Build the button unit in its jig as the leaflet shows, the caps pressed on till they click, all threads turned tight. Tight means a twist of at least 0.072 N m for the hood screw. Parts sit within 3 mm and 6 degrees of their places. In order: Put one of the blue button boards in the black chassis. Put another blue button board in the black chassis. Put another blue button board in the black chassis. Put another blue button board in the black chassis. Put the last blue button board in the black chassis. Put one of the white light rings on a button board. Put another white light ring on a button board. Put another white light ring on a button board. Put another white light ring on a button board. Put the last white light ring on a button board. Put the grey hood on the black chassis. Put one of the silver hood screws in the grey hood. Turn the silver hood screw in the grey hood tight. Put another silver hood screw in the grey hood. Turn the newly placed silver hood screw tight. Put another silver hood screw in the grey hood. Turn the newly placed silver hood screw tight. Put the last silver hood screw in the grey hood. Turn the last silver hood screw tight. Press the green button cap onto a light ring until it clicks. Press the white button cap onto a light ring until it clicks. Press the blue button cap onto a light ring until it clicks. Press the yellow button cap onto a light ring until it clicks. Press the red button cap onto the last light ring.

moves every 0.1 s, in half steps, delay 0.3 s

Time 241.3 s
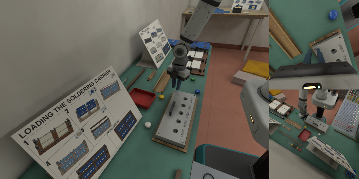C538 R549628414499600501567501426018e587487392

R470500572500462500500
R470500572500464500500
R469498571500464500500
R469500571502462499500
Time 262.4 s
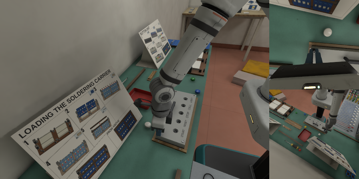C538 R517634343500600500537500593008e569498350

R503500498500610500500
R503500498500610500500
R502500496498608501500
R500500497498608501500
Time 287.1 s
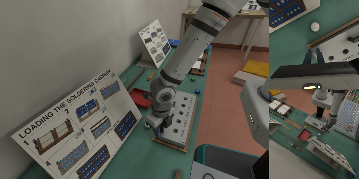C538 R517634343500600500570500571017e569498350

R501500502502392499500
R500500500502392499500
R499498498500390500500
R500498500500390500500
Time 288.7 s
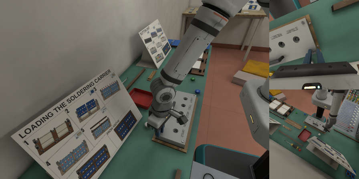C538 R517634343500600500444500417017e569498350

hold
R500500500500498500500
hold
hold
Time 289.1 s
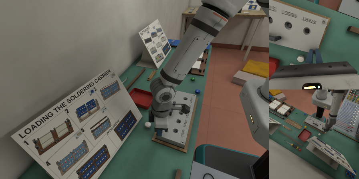C538 R517634343500600500493500400008e569498350

hold
hold
R500500500500546500500
R500500500500592500500
R500500500500608500500
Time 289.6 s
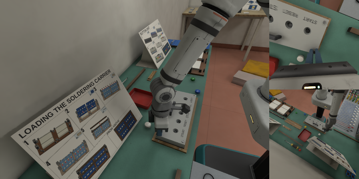C538 R517634343500600500494500400007e569498350

R500500500500610500500
R500500500500610500500
R500500500500610500500
R500500500500610500500
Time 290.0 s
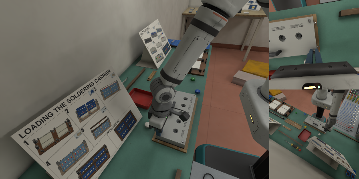C538 R517634343500600500443500418007e569498350

R501500502500608500500
R501500502500608500500
R501500502500610500500
R501500502500610500500
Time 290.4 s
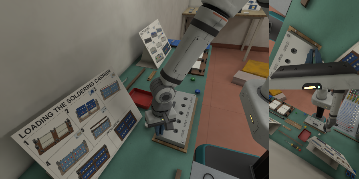C538 R517634343500600500401500487007e569498350

R503500500500610500500
R503500500500610500500
R503500500500610500500
R503500500499610498500
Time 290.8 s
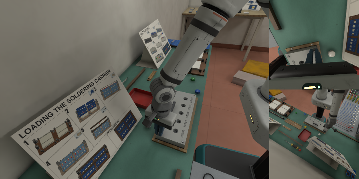C538 R517634343500600500423500564007e569498350

R503500500497610500500
R503500500500610500500
R500500500500472500500
R500500500
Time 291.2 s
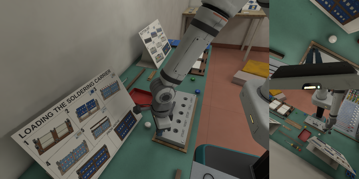C538 R517634343500600500496500600007e569498350

hold
hold
hold
R500500500500532500500
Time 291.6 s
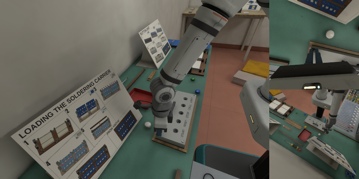C538 R517634343500600500507500600007e569498350

R500500500500566500500
R500500500500580500500
R500500500500580500500
R500500500500580500500
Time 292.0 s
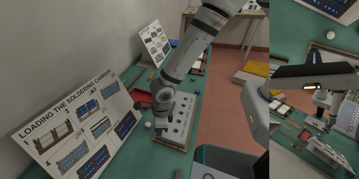C538 R517634343500600500514500599007e569498350

R500500500500580500500
R500500500500578500500
R500500500500578500500
R500500500498580501500
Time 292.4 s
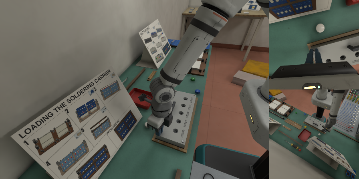C538 R517634343500600500567500574007e569498350

R500500500498574501500
R500500500500546500500
hold
hold
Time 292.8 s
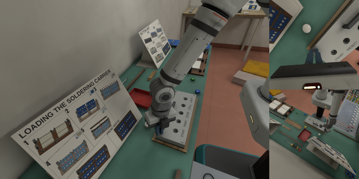C538 R517634343500600500597500523008e569498350

hold
R499500498500528500500
R499500498500552500500
R500500500500538500500
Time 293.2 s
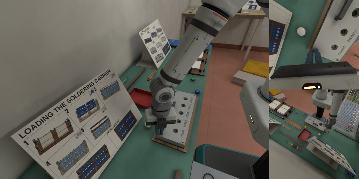C538 R517634343500600500600500503007e569498350

hold
hold
R500500500500502500511
hold
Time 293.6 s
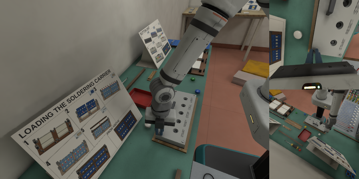C538 R517634343500600500598500479007e569498350

hold
hold
hold
hold
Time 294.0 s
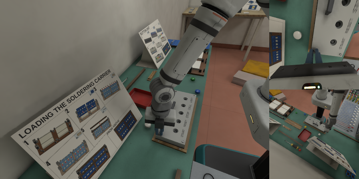C538 R517634343500600500598500478008e569498350

R500496500
R501482502
R500468507500498500500
R503470532500486500500
R505480560500474500500
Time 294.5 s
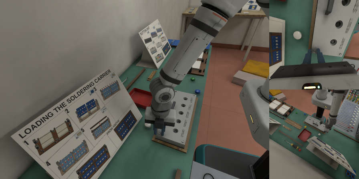C538 R517633343500600500598500478018e569498350

R505490580500468500500
R505496587500466500500
R506500589500464500500
R507500590500462500500
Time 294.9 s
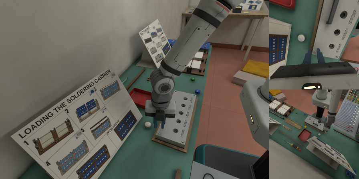C538 R517628350500600500599500488018e572494354

R508498592502462499500
R506498591502464499500
R506500591500464500500
R506500591501464502500
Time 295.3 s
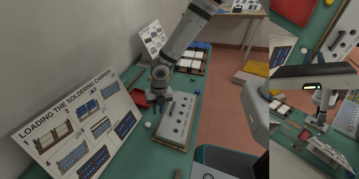C538 R519627369500600499599500515018e573493365

R507498590503462500500
R507498590502462499500
R507500590502464499500
R506500591500464500500
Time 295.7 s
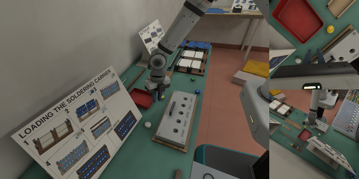C538 R520627389500600500591500542018e574494377

R507498590500464500500
R507498590502464499500
R507500590502462499500
R504500590501462502500
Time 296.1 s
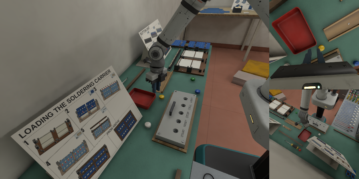C538 R521627409500600500576500565018e575496387

R506498591501464502500
R507498590502464499500
R507500590502464499500
R504500590500464500500
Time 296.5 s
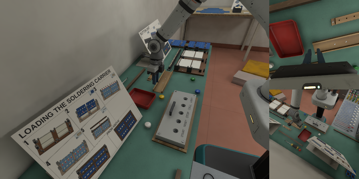C538 R523627429500600500554500584018e577499398

R507498590500462500500
R507498590502462499500
R507500590503464500500
R506500589501464502500
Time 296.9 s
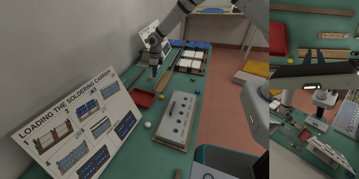C538 R524627449500600500529500596018e578504408

R505498584500466500500
R506502574500470500500
R502514552502478499500
R502524530502488499500
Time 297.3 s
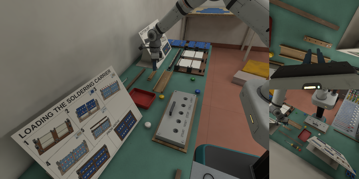C538 R525627469500600500501500600018e580512418

R500524514501494502500
R502520506
R501510502
hold
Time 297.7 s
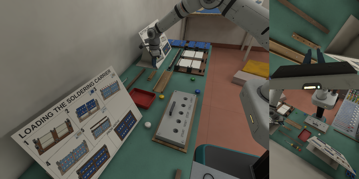C538 R526630481501600500484500599018e580520425

hold
hold
hold
hold
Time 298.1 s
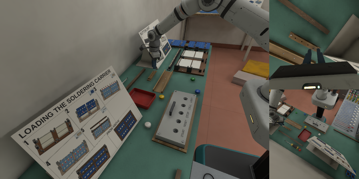C538 R526632481500600500483500599018e580521426

hold
R502516499
R503530498
R502532499
R500522500500502500500
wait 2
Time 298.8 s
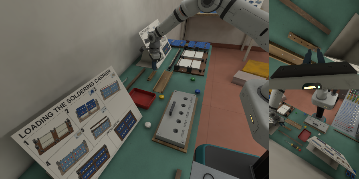C538 R527636481500600500483500599018e579523426

R500500500500500500482
hold
hold
hold
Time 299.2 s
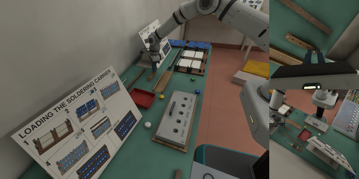C538 R527639481500600500484500599018e578525427

hold
hold
hold
hold
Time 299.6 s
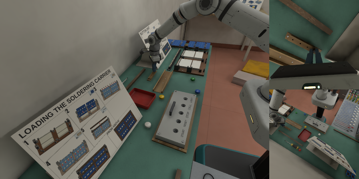C538 R527639481500600500484500599007e578525427

R500480500
R503460498500498500500
R510442486500494500500
R516436471500490500500
